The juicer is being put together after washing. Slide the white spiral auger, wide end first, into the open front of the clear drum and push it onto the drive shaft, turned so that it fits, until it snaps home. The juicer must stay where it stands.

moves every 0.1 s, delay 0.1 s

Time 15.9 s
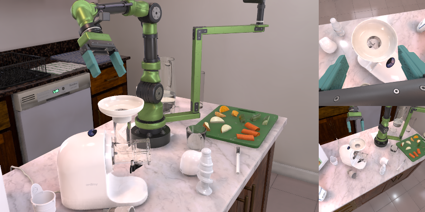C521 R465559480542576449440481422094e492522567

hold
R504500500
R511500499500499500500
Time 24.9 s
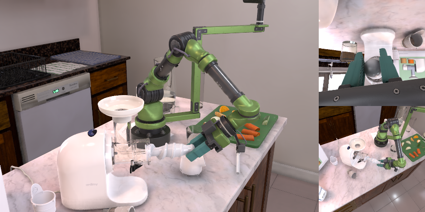C521 R519621472422563501511515402030e519543519

R484499498
R487499499
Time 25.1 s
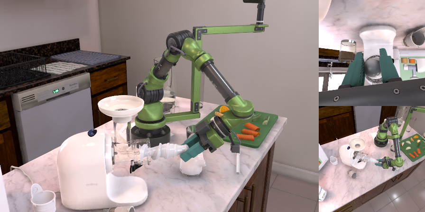C521 R516621471422563501511515402030e517542520

R489500499
R490500499
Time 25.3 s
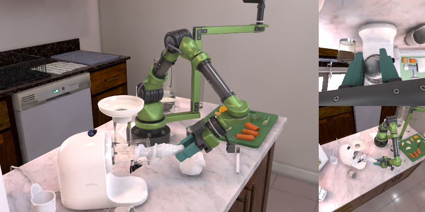C521 R513621471422563501511515402030e516541520

hold
hold
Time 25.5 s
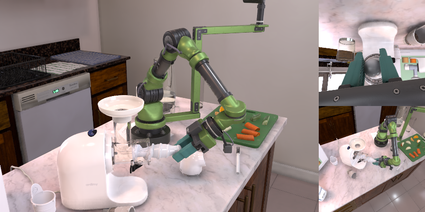C521 R511621471422563501511515402030e516540520

hold
R494500500500500501500
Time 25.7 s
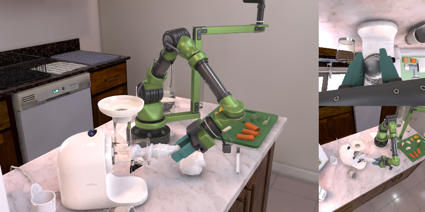C521 R511621471422563501511515402030e516540520

R487500499
R481499498502501501500
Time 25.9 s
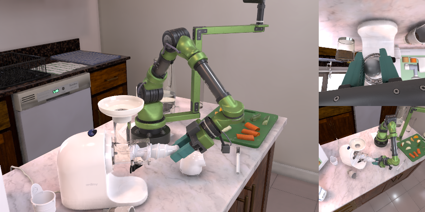C521 R508621471422562501511515402030e515540520

R479499499505501501500
R482499500508500501500
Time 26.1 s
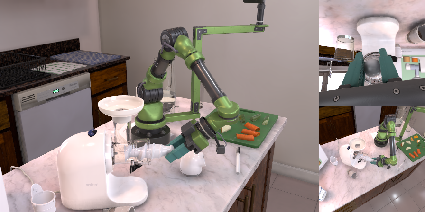C521 R504621470422562504510519402030e513540520

R486499500510500501500
R490499501511500502500
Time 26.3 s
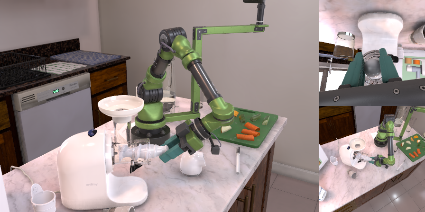C521 R501621470421561508510526404030e512540519

R491500501509500502500
R492500500506500501500
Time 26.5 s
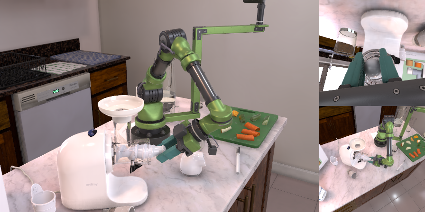C521 R499621471420559512510533406030e512541517

R493500499
R491501499501500500500
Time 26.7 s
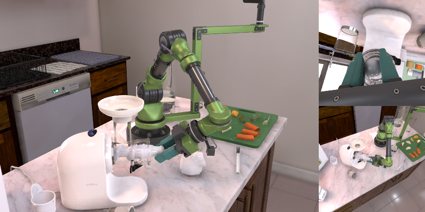C521 R498621471420559514510535407030e512541517

R489502499
hold
hold
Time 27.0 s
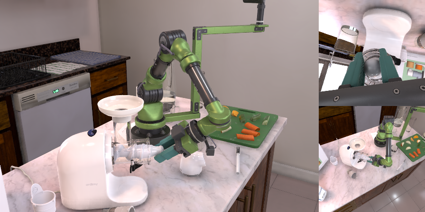C521 R498621471420559514510536407030e512541517

R493501499
R496500499
R497500499
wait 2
R499500500
R501500500
hold
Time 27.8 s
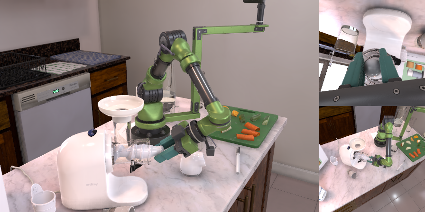C521 R498621471420559514510536407030e512541517

hold
R500500500500500500512
R500500500500500500517
hold
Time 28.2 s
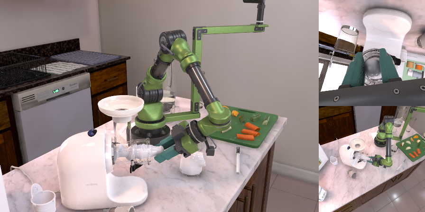C521 R498621471420559514510536407031e512541517

hold
hold
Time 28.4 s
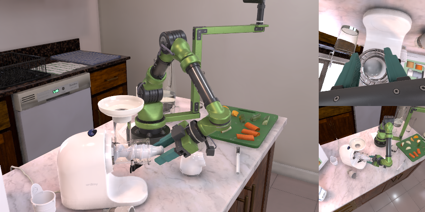C521 R498621471420559514510536407047e512541517

R500499499500500500540
R505496499500500500540
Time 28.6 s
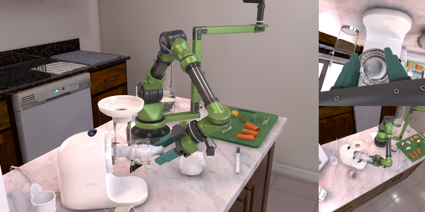C521 R498621470420559514510536407061e512541517

R511492498500500500533
R520485496
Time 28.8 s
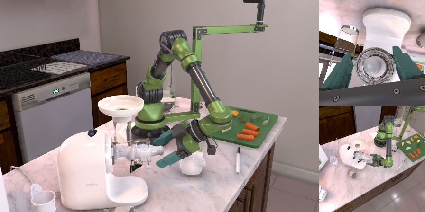C521 R500619470420559514510536407090e513542517

R527480495
R531477495
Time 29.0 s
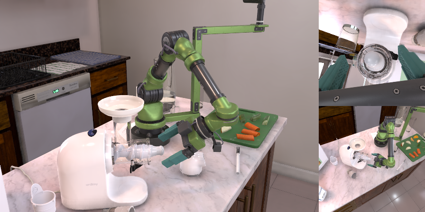C521 R506615469420559514510536407094e516542518

R530478495e513506500
R523483496
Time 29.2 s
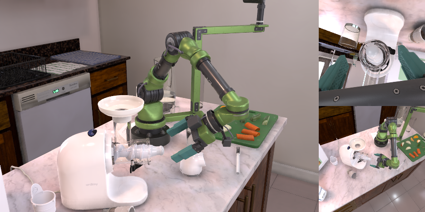C521 R513610468420559514510536407094e519543518

R515489497
R507495498
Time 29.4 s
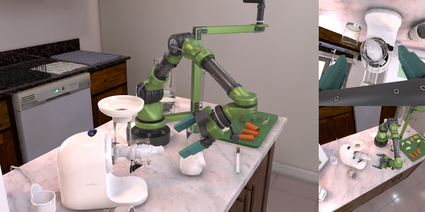C521 R516607467420559514510536407094e521544518

hold
R500500500
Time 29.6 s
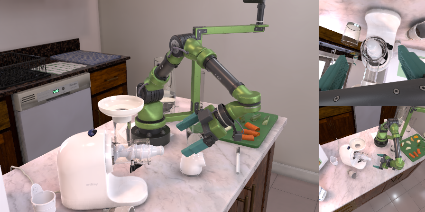C521 R517607467420559514510536407094e521544518

hold
hold
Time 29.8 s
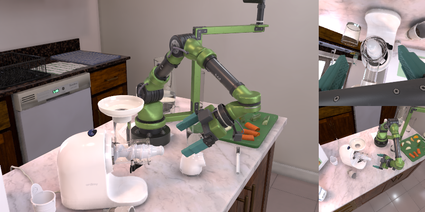C521 R517607467420559514510536407094e521544518

hold
hold
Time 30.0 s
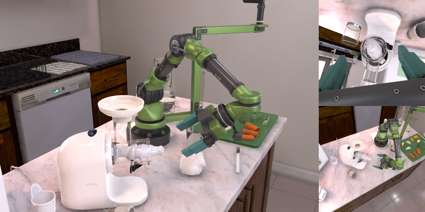C521 R517607467420559514510536407094e521544518

hold
hold
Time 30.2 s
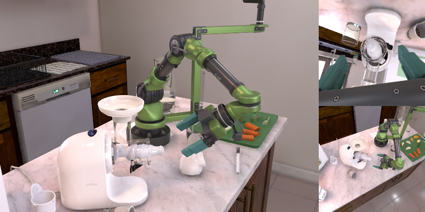C521 R517607467420559514510536407094e521544518

done
